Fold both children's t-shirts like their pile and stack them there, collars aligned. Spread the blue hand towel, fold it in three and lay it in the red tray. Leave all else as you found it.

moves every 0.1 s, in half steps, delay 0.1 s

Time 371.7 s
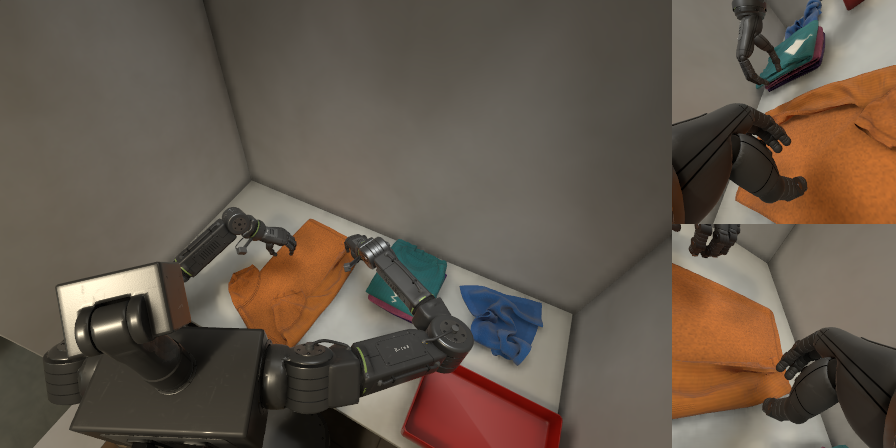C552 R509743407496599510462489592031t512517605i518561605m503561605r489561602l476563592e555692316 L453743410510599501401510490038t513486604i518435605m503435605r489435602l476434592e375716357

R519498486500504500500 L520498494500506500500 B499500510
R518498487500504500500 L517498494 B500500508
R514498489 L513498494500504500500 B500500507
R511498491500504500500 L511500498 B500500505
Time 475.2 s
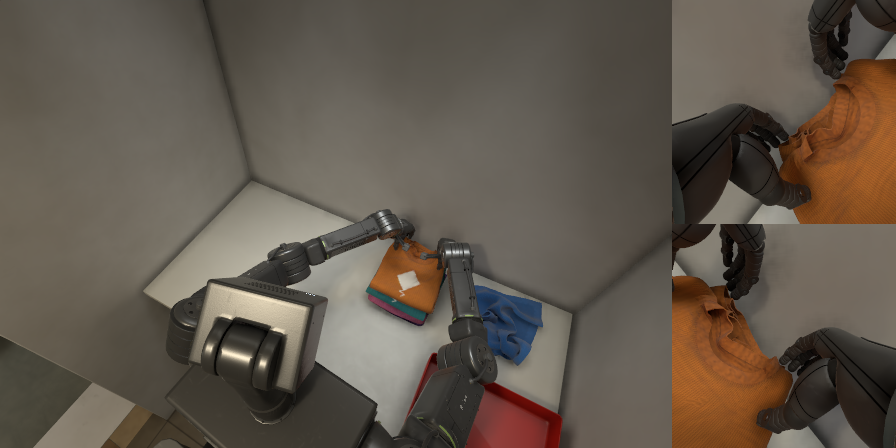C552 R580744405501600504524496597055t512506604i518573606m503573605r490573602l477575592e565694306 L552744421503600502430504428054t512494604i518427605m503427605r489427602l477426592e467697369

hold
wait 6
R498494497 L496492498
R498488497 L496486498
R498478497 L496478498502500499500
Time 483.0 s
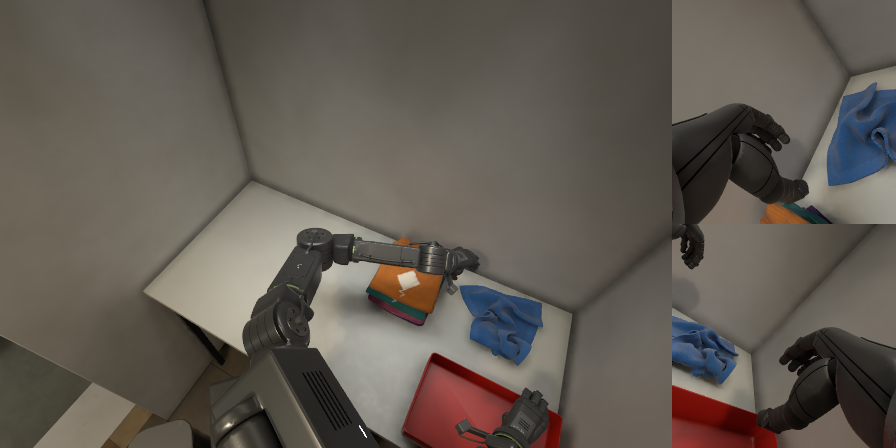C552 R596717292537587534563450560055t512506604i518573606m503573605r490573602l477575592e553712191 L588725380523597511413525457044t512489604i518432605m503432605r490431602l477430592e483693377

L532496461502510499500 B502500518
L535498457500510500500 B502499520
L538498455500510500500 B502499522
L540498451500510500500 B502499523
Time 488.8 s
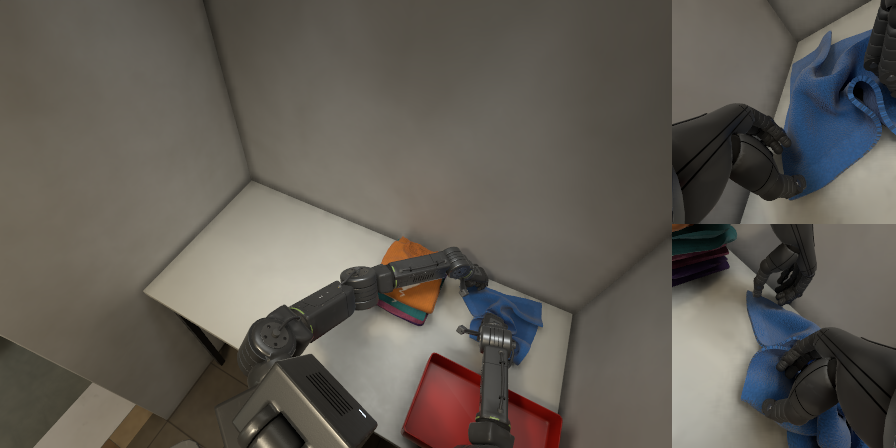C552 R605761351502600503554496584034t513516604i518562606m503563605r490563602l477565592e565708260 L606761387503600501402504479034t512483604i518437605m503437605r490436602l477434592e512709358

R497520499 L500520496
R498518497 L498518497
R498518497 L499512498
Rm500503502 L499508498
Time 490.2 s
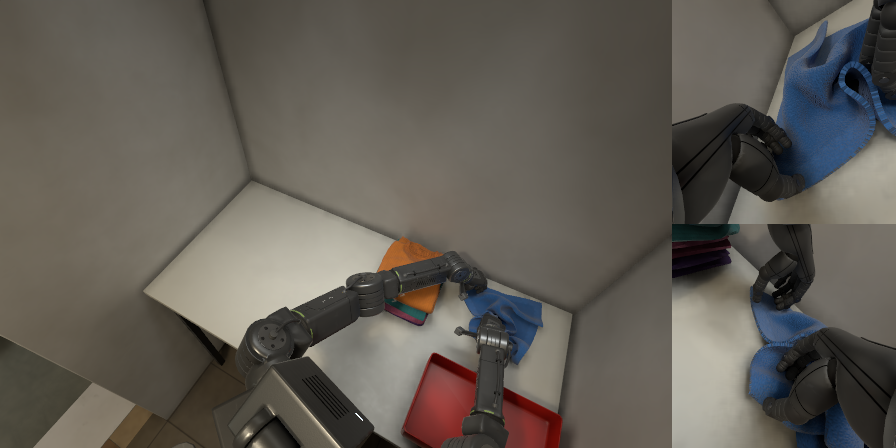C552 R606765352504600505553494584027t513520604i517561605m503559603r490559602l477560592e562706264 L607766387504600501402504478028t512480604i518440605m503439605r490441602l477439592e516708354

Rt502518495i500489498m500496501r500497500l500498500 L504504500t502483495i500510498m500506499r500503500l500502500
R498512497i500490498m500496502r500497500l500497500 Lt501488496i500508498m500506499r500504500l500504500
R498512497t500509497i499491498m500497502r500497500l500496500 L502502499i500506499m500505499r500504500l500505500
Rt500509497i499491498m500496502r500496500l500496500 L502502499t500493498m500505500r500504500
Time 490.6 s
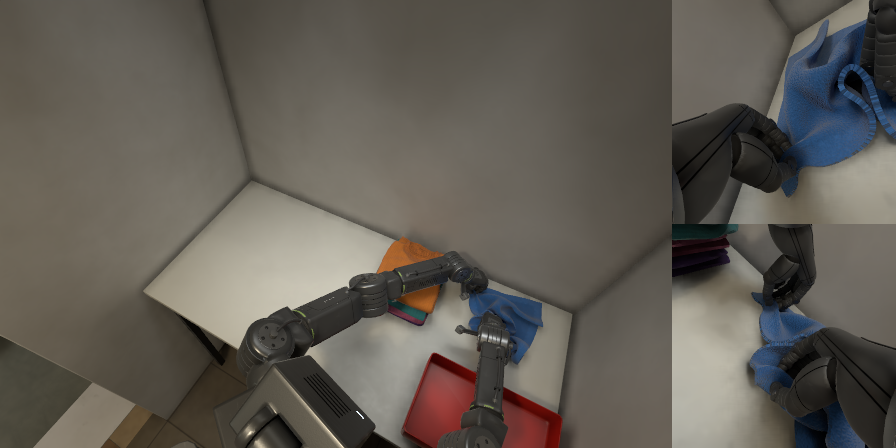C552 R606765353504600505553494584008t515534601i518554604m503555602r490555602l477557592e561704266 L608767387504600501402504478005t514464600i518449603m503444604r490445602l477443592e518707353

R498512497 L502502499i499506499l500503499
R498512497t500510496i500491497m501497501r500497500l500497500 L502502499t501491497i499507498m500505499r500503500l500503500
Rt500511496m501496501r500497500 L502502499m500505499r500503500l500503500
R497514495t500512495i500491497r500497500l500498500 L503502501t501490496i500508498
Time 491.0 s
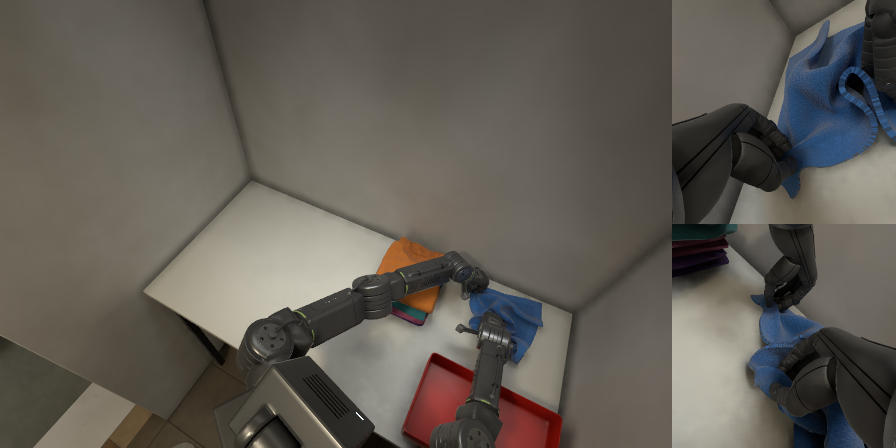C552 R607765354503600504553494584006t514533602i518552604m503552602r490552602l476553592e558703270 L609766387504600501402504478003t514464601i517450604m503448604r490450602l476448592e520706351

R494514494 Lm500505499r500502500l500502500
Lt501489496i500509497e524478478
Rl500499500 Lt501490496r500501500l500502500
Rm500497501 Lt501489496m501505499r500501500
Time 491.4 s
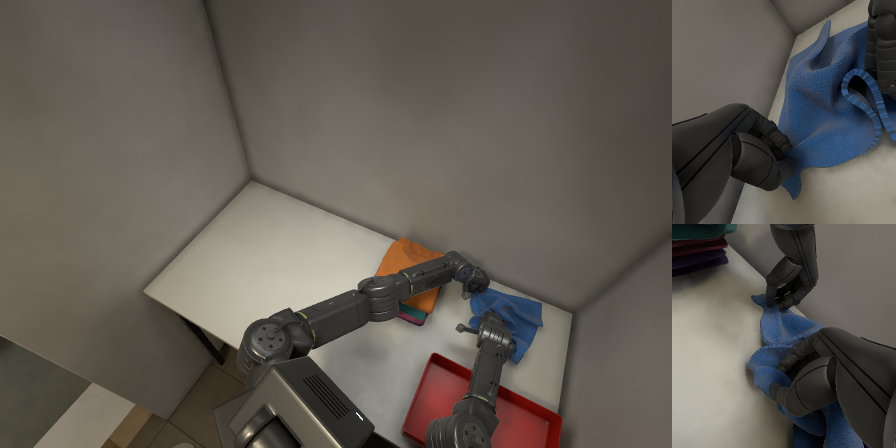C552 R607765354504600504554494584005t515533602i518551604m504551602r490550603l476551592e556702272 L610766387504600501402504478002t514464601i517450604m503449604r490452602l476450592e523703349

Rt500513495 L499502498t501488495i500509497
Rr500498500 Lr500501500
Li499510497m500505498r500501500l500501500
Ri499491498 Lt501487495
Rr500498499l501499500 Lr500502500
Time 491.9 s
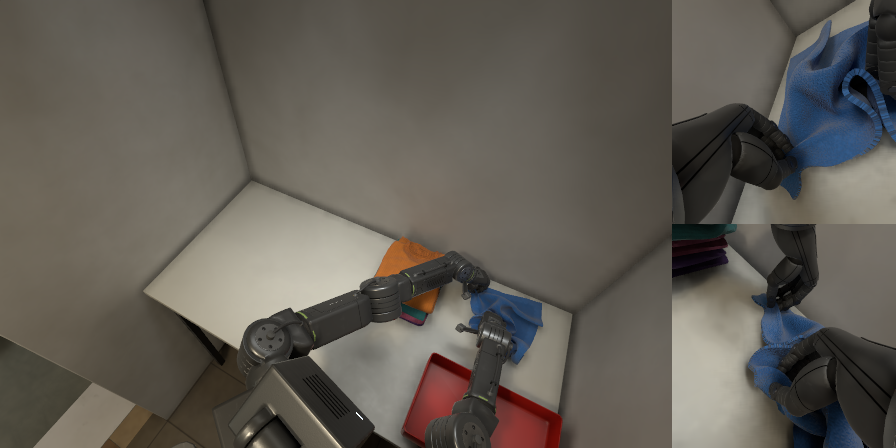C552 R607765354504600504554494584005t515533602i518551604m503551602r490550603l476550592e555702272 L610766387504600501403504478001t514464601i517450605m504450604r490453602l476452592e524701347

Rm500496501 Lt501488495m500505498l501501500
Rt500514495i500491497r500497499l500499500 Lt501489496
Rt501515494l500499500 Lt501490496i500509497m500505499
Ri500490496l500499500 Li500510497l500501500
R495512492m501496500 L499500498t501487494i500511496m501506498
R495506492r500498500 L499496498t501486494i500512496r500501500e493508507
R495496492 L499488498m501506498l500501500e476518522
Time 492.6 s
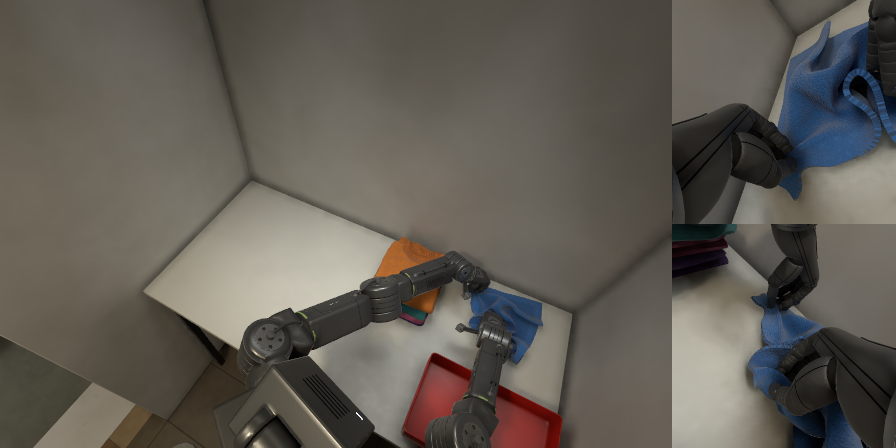C552 R607765354504600504554494584005t515533602i518550605m503550603r489549602l477549592e556702272 L610766387504600501403504478001t514464602i517450605m503451605r490455602l477454592e524701347

R494486490501498502500 L495480496e458530535
R494476487 L490470495t501485493r500501500
R493466485502500499500m500495499r500499500l500499500e543492459 L486464492501500497500i500513495m500506497l500501500
R492458484t500515494i499490497r500499500e539482461 L486458490
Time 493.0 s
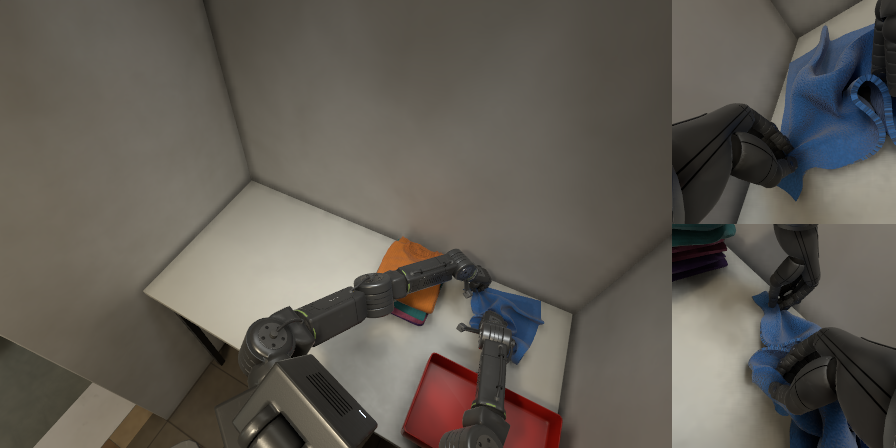C552 R607763354503600504553495585004t515534602i518550604m504550604r489547602l477549592e562704266 L610764387503600501402504478000t514464602i517450605m504452605r490456602l477455592e519705353

R494456483502500499500 L486454490
R494452480504498500500m500494498r500499500l500499500 L486452490501500497500
R497448476504496500500t500516493i499489496r500498500l500498500 L486448490501500494500
R499444468505494497500 L485442488500500493500
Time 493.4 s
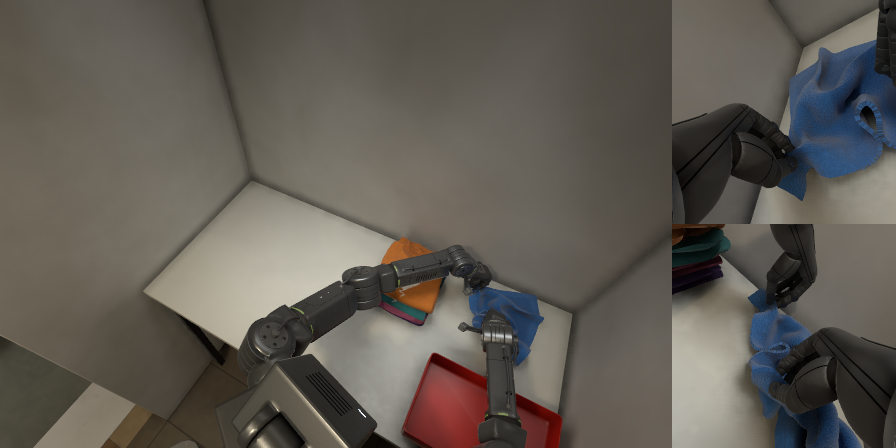C552 R606756352504600505553493584003t515534603i518549605m503550605r489546602l477548592e569701259 L608757386505600501403505478000t514464602i518451605m504452605r490456602l477455592e512708359

R499440461507490496500m501494498 L483438487502500492500
R501436457508490495500 L482434486502500492500
R503434456510488496500 L482432486503500489500
R504436457511490495500i500488496 L483430485503500489500
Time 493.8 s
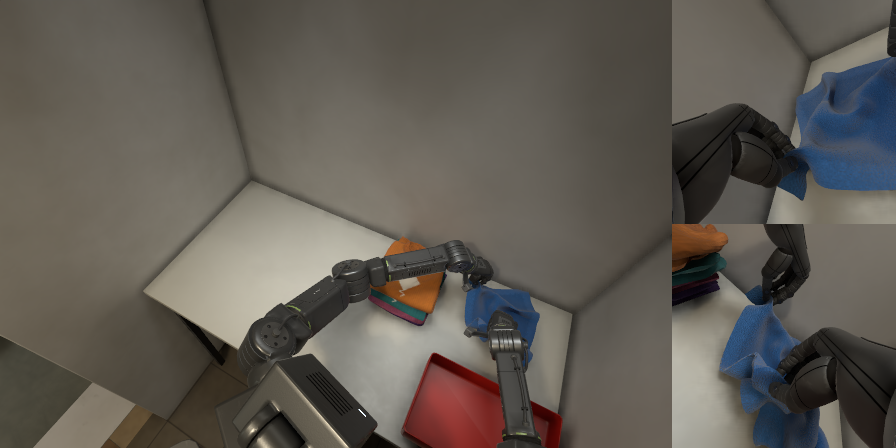C552 R606746346506599510549489587003t515534603i517550605m504549605r489545603l477546592e576698248 L606747385510600503403510478000t514464602i518451605m504452605r490456602l477455592e506708364

R505434459513490494500 L483430485501500487500
R507432458515492493500t500517493r500499500 L483430485501500487500
R508430460516492492500m500494498l500499500 L483430485502500485500
R508430460521492492500m500493497 L483430485504500483500
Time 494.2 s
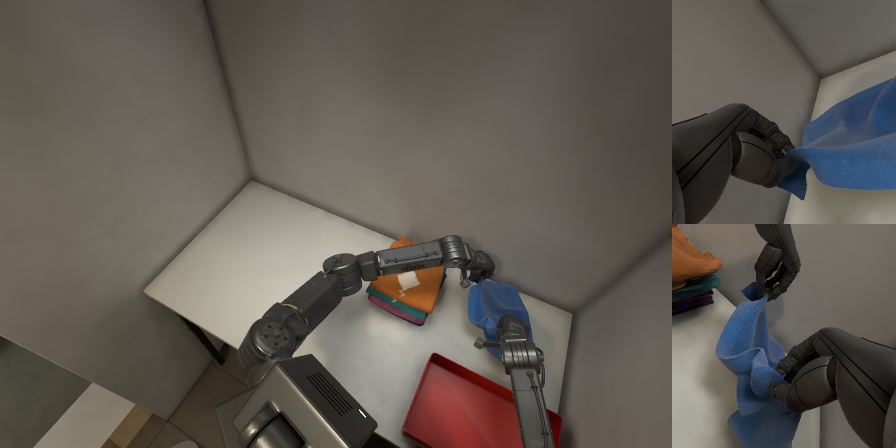C552 R607735340509598517543481588003t516534603i518549605m504549605r489545603l477546592e582696237 L604735383517598504404517478000t515464602i518451606m504452605r490456602l477455592e500708368

R509430461522492491500i499487495r500498499 L485430483504500481500
R508438464521494492500t500517492l500499500 L486438485504502483500e479490515
R506452472516496492500 L488450489503502486500
R503470482511498495500 L492468491
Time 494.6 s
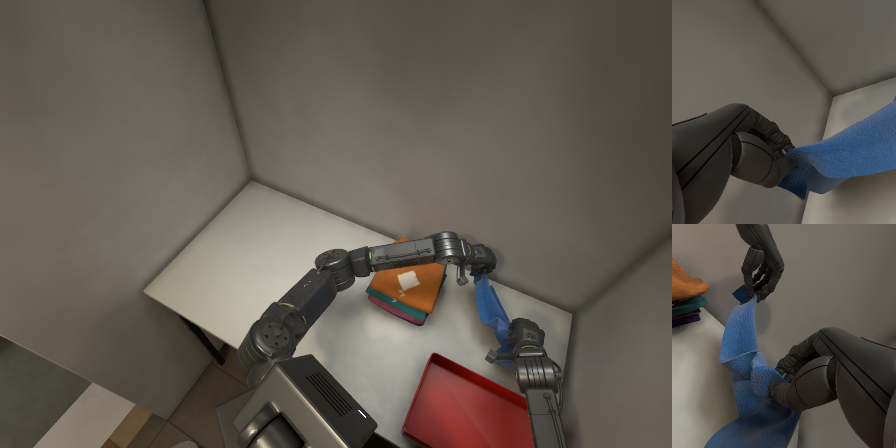C552 R609723334513595530538468587002t516534603i519550606m503549605r489543602l477545592e585695226 L601723381527596507406528478000t515463602i518450606m504452605r490456602l477455592e495707371

hold
hold
hold
R499498498
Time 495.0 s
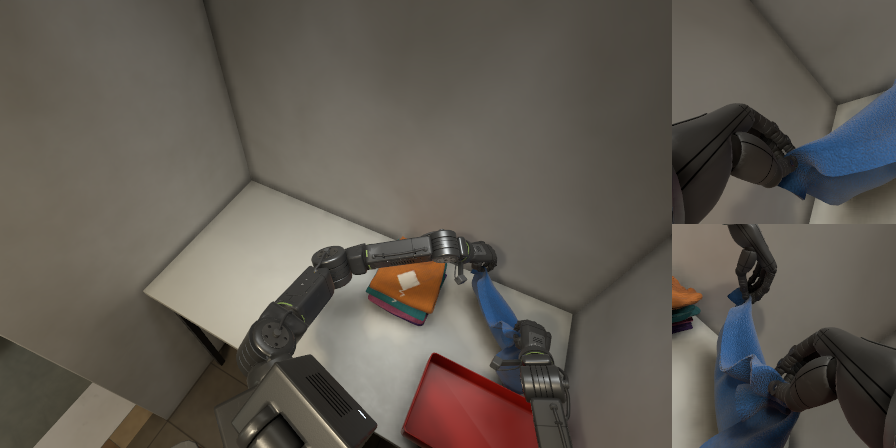C552 R610719332515593534537463585002t516535603i519550606m503549605r489543602l477544592e585695223 L601719380530595507407531479000t515463602i518450606m504452605r490456602l477455592e494706373

hold
hold
hold
hold
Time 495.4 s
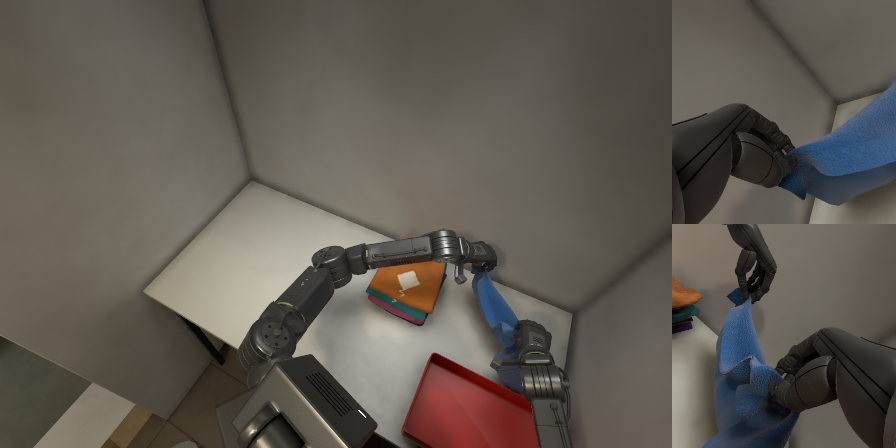C552 R610719332515593534537463585002t516535603i519550606m503549605r489543602l477544592e585695223 L601719380530595507407531479000t515463602i518450606m504452605r490456602l477455592e494706373

hold
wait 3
R498492497e499494503 L499492498e503494498
R498480497e499482503 L499480498e503482498
R499466498e499468503 L499466498e503468498
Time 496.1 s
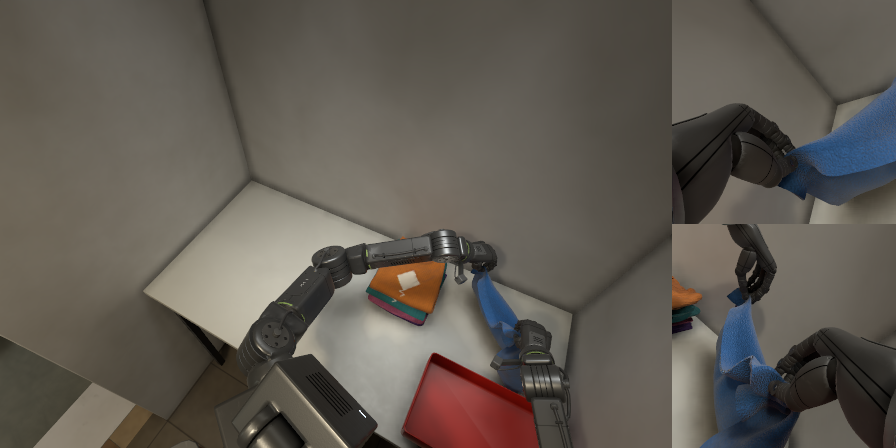C552 R610719332515593534537463585002t516535603i519550606m503549605r489543602l477544592e585694223 L601719380530595507407531479000t515463602i518450606m504452605r490456602l477455592e494706373

R499454498e499456503 L498454497e503456498
R498442497e500448504 L498442497e504448500
R498436497e500444504 L498434497e504444500
R498438497e500444504 L499438498e504444500
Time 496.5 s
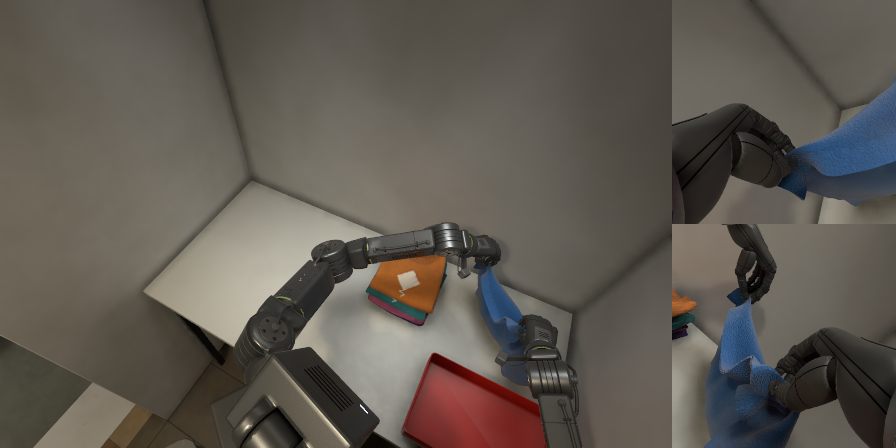C552 R610711332515593534537463585002t516535603i519550606m503549605r489543602l477544592e585688223 L601711380530595507407531479000t515463602i518450606m504452605r490456602l477455592e494699373

R499444498e500446504 L499442498e503446498
R499446498e499448503 L497448499e503448498
R499446498e499448503 L496446498e503448498
R498446497e499448503 L498446497e503448498
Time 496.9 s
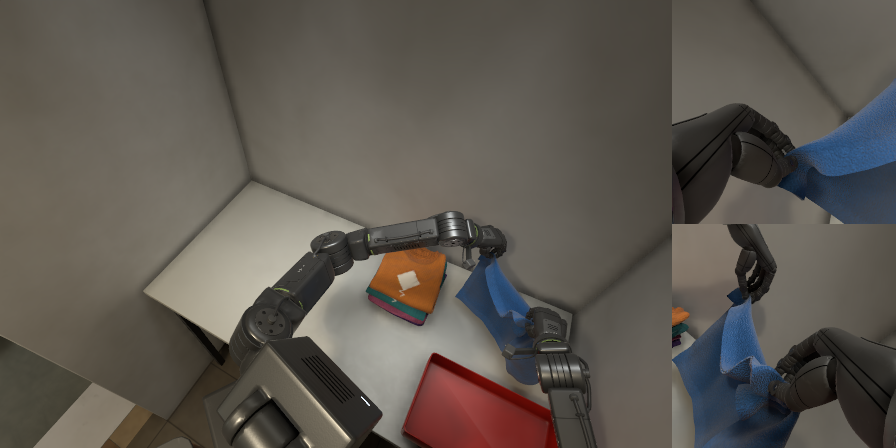C552 R610701332515593534537463585002t516535603i519550606m503549605r489543602l477544592e585678223 L601701380530595507407531479000t515463602i518450606m504452605r490456602l477455592e494690373

R496444498e499448503 L498444497e503446498
R496444498e499446503 L499444498e503446498
R498444497e499446503 L499442498e503446498
R499446498e499446503 L499444498e503446498
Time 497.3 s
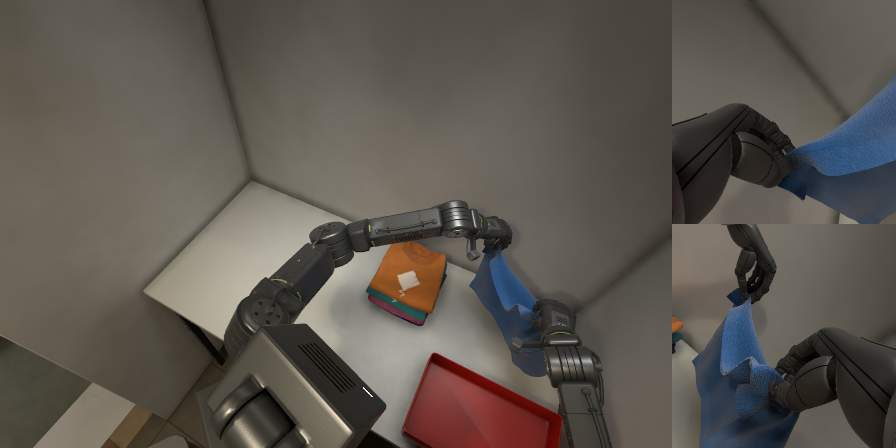C552 R610691332515593534537463585002t516535603i519550606m503549605r489543602l477544592e585669223 L601691380530595507407531479000t515463602i518450606m504452605r490456602l477455592e494680373

R499446498e499448503 L498446497e503448498
R499448498e499448503 L498448497e503448498
R498446497e499448503 L498448497e503448498
R498444497e499448503 L498444497e503446498
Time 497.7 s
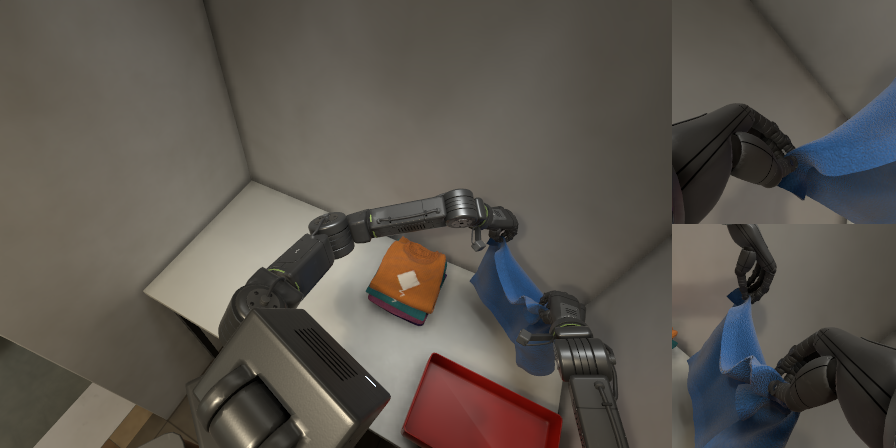C552 R610683332515593534537463585002t516535603i519550606m503549605r489543602l477544592e585660223 L601682380530595507407531479000t515463602i518450606m504452605r490456602l477455592e494671373

R498446497e499448503 L498446497e503448498
R498448497e499448503 L498446497e503448498
R496452498e499450503 L497452499e503450498
R498460497e498456504 L497460499e502454496
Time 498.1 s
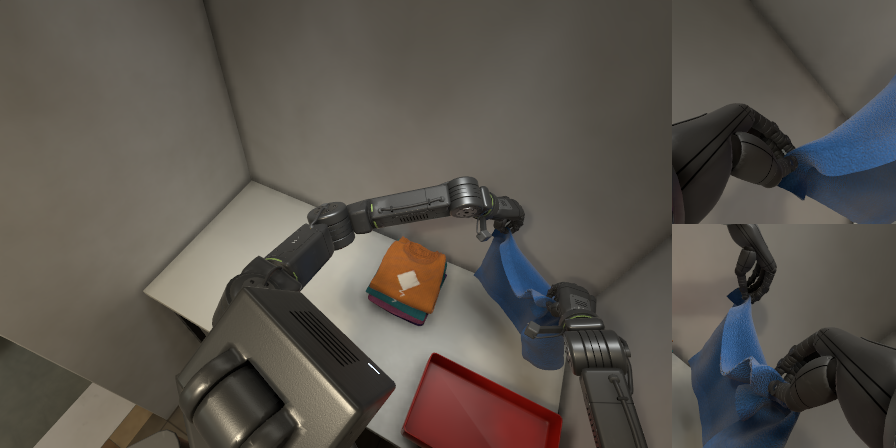C552 R610674332515593534537463585002t516535603i519550606m503549605r489543602l477544592e585651223 L601673380530595507407531479000t515463602i518450606m504452605r490456602l477455592e494662373

R498474497e498470504 L499474498e502468496
L498486497
hold
hold
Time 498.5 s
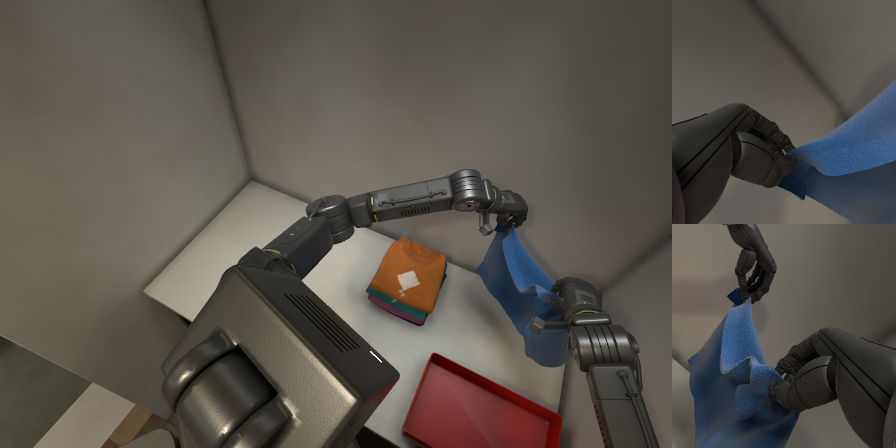C552 R610670332515593534537463585002t516535603i519550606m503549605r489543602l477544592e585645222 L601670380530595507407531479000t515463602i518450606m504452605r490456602l477455592e494656373

hold
hold
R496496498
hold
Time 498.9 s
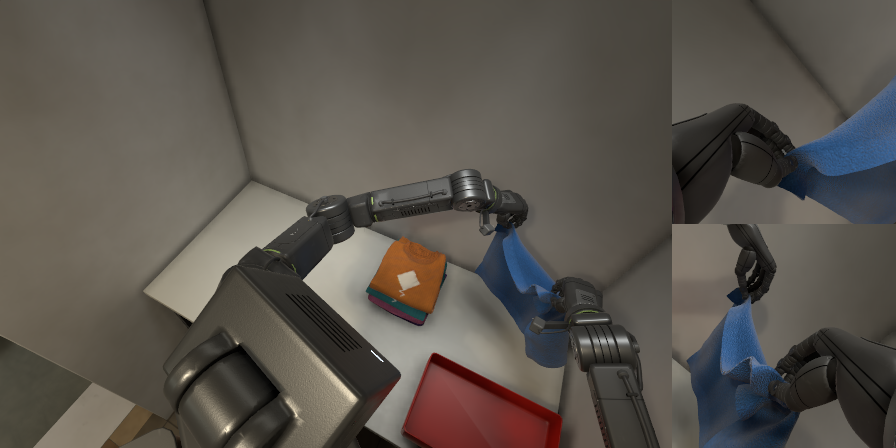C552 R610670332515593534537463585002t516535603i519550606m503549605r489543602l477544592e585645222 L601669380530595507407531479000t515463602i518450606m504452605r490456602l477455592e494656373

hold
hold
hold
hold
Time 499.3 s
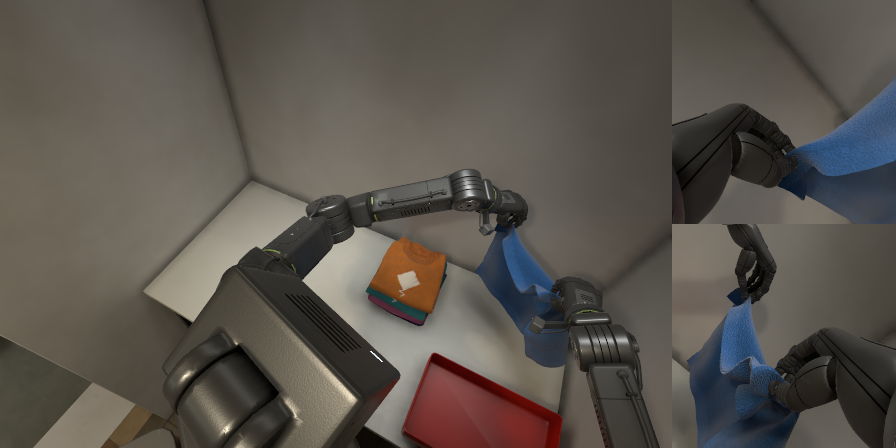C552 R610669332515593534537463585002t516535603i519550606m503549605r489543602l477544592e585645223 L601669380530595507407531479000t515463602i518450606m504452605r490456602l477455592e494656373

hold
hold
hold
hold
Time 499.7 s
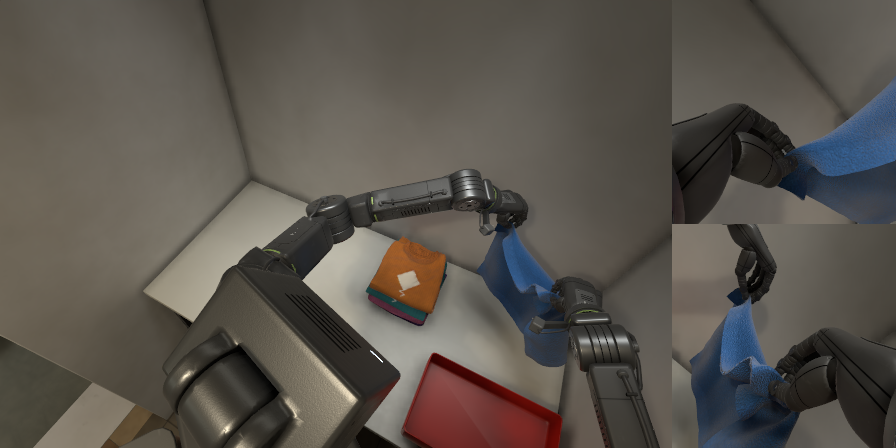C552 R610669332515593534537463585002t516535603i519550606m503549605r489543602l477544592e585645223 L601669380530595507407531479000t515463602i518450606m504452605r490456602l477455592e494656373

hold
hold
hold
hold
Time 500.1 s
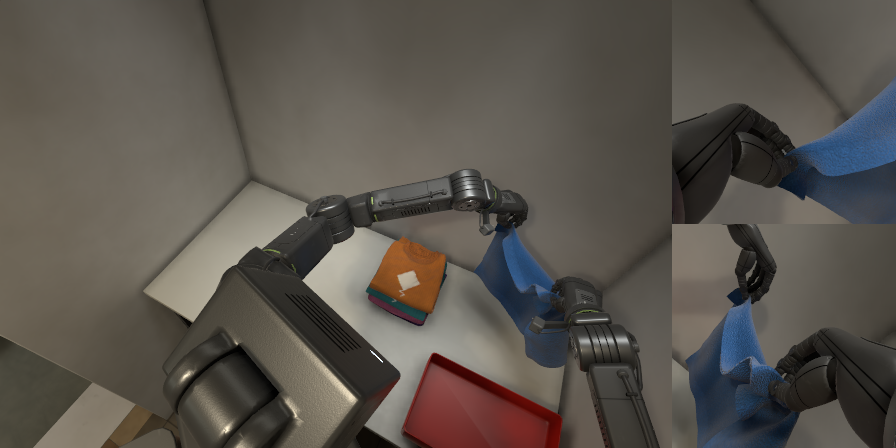C552 R610669332515593534537463585002t516535603i519550606m503549605r489543602l477544592e585645223 L601669380530595507407531479000t515463602i518450606m504452605r490456602l477455592e494656373

hold
hold
hold
hold
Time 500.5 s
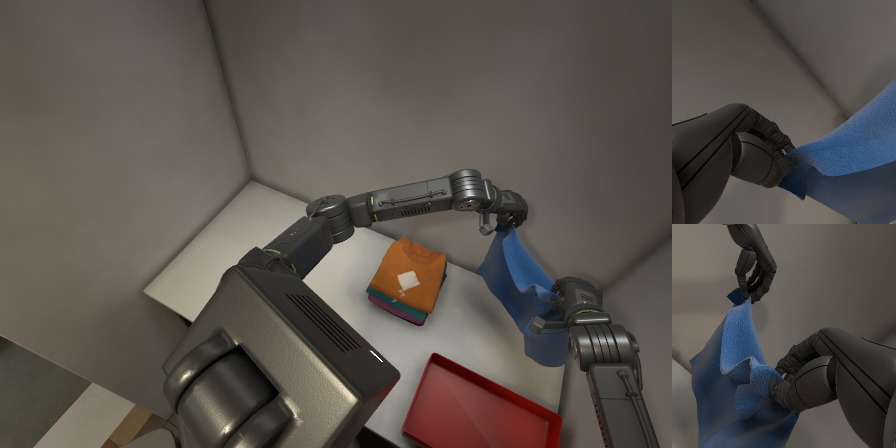C552 R610669332515593534537463585002t516535603i519550606m503549605r489543602l477544592e585645223 L601669380530595507407531479000t515463602i518450606m504452605r490456602l477455592e494656373

hold
hold
hold
hold
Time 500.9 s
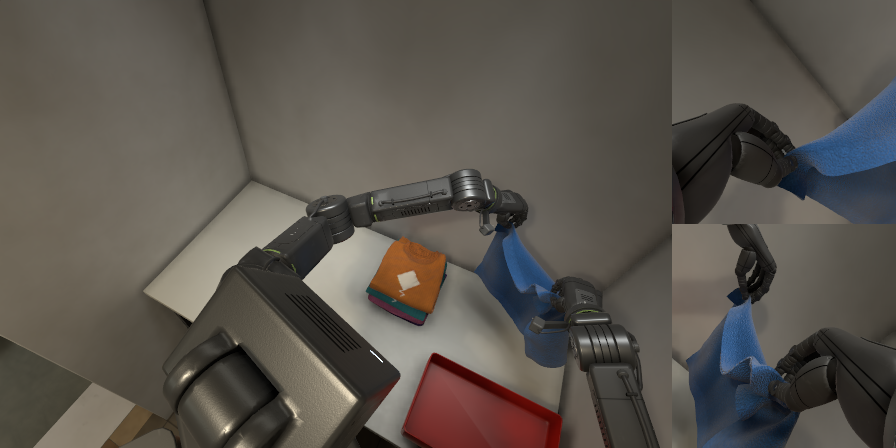C552 R610669332515593534537463585002t516535603i519550606m503549605r489543602l477544592e585645223 L601669380530595507407531479000t515463602i518450606m504452605r490456602l477455592e494656373

hold
hold
hold
hold
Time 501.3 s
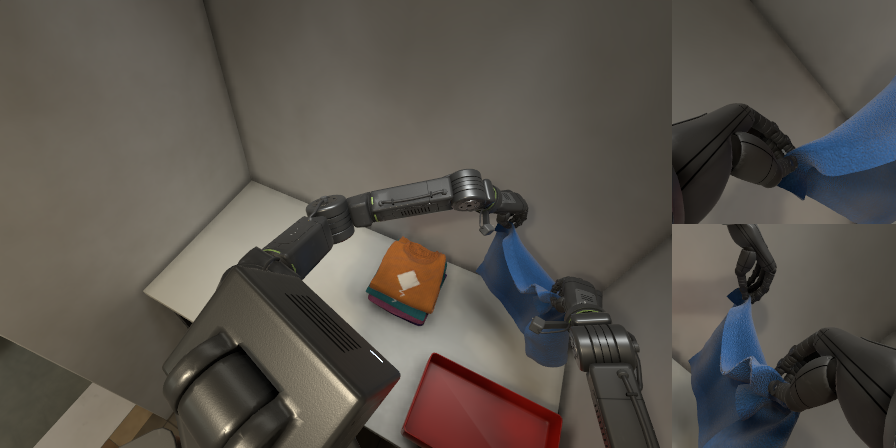C552 R610669332515593534537463585002t516535603i519550606m503549605r489543602l477544592e585645223 L601669380530595507407531479000t515463602i518450606m504452605r490456602l477455592e494656373

hold
hold
B497504502
B492513506
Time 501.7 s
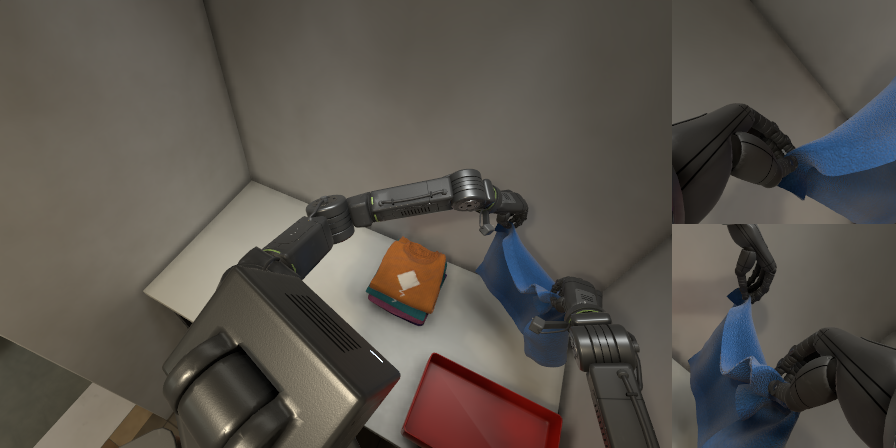C552 R610669332515593534537463585002t516535603i519550606m503549605r489543602l477544592e585645223 L601669380530595507407531479000t515463602i518450606m504452605r490456602l477455592e494656373

B486523511
B481532515
B475541519
B471548522
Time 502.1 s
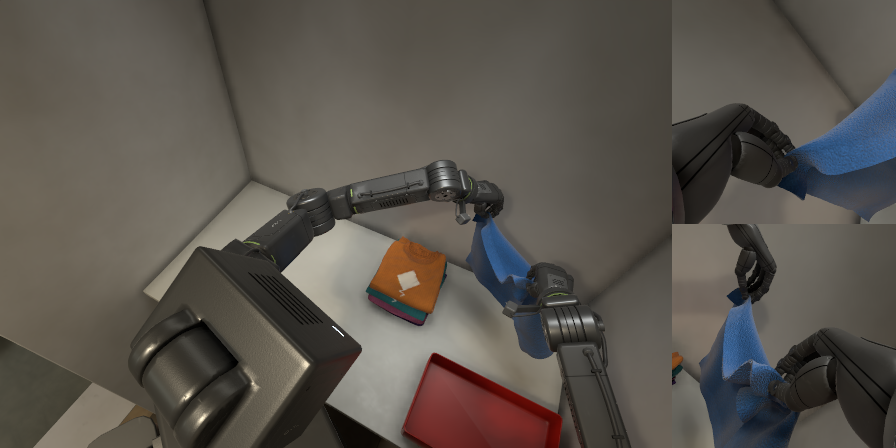C552 R600670340513593535534463586002t516535603i519550606m503549605r489543602l477544592e577645231 L590669388529595508408530477000t515463602i518450606m504452605r490456602l477455592e481656379

B468552524
B466555525
B464557526
B464557527
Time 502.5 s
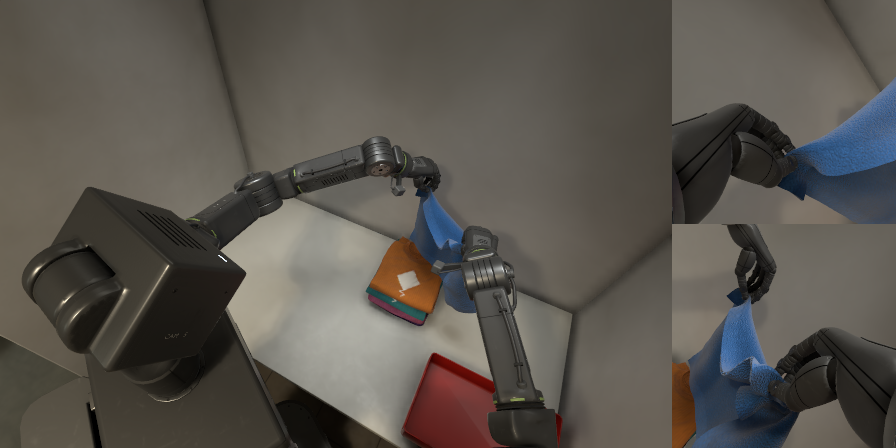C552 R567669366511593536527463589002t516535603i519550606m503549605r489543602l477544592e557645251 L552669412529595510410531469000t514463602i518450606m504452605r490456602l477455592e451656392

B465555526
B468551524
B472546521
B476539518
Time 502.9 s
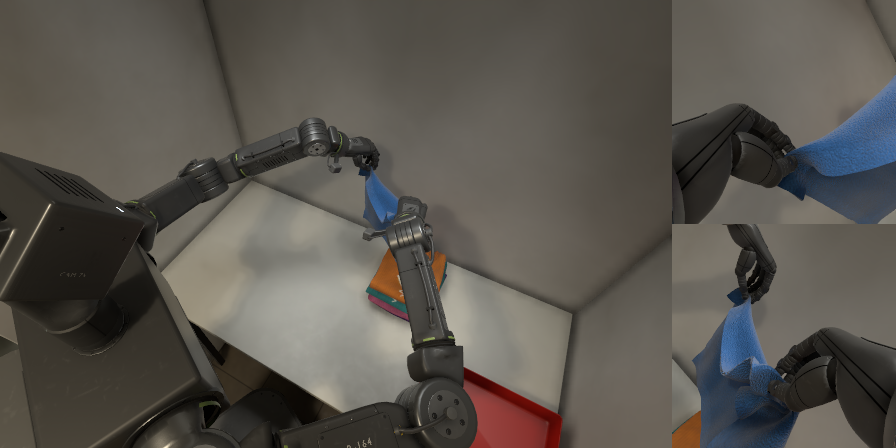C552 R534669387508593536521463591002t516535603i519550606m503549605r489543602l477544592e532645272 L516669432529595512413531463000t514463602i518450606m504452605r490456602l477455592e416656404

B481531514
B487521510
B493511506
hold
